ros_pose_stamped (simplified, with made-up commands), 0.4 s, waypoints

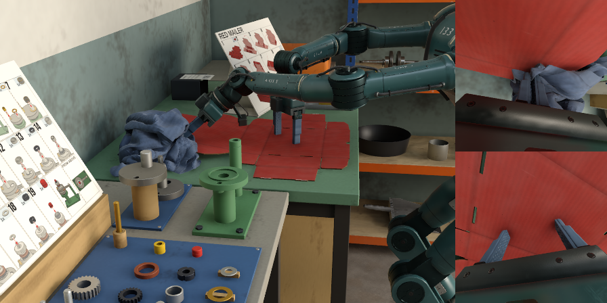R 521 66 15, 0 0 -100, -65 76 0, 87. L 775 204 53, 73 14 -67, -19 98 0, 5. Base. Camera 310 1572 523, 23 -91 -34, -97 -24 -3
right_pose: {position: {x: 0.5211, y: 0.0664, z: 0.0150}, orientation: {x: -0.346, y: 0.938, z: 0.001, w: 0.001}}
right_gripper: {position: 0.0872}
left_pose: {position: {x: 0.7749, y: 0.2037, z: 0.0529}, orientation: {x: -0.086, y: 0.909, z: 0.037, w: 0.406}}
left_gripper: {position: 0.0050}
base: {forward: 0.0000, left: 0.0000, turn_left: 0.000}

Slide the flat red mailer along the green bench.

right_pose: {position: {x: 0.5225, y: 0.0671, z: 0.0141}, orientation: {x: -0.346, y: 0.938, z: 0.002, w: 0.002}}
right_gripper: {position: 0.0875}
left_pose: {position: {x: 0.7786, y: 0.2058, z: 0.0517}, orientation: {x: -0.086, y: 0.912, z: 0.033, w: 0.401}}
left_gripper: {position: 0.0000}
base: {forward: -0.0001, left: -0.0001, turn_left: 0.000}
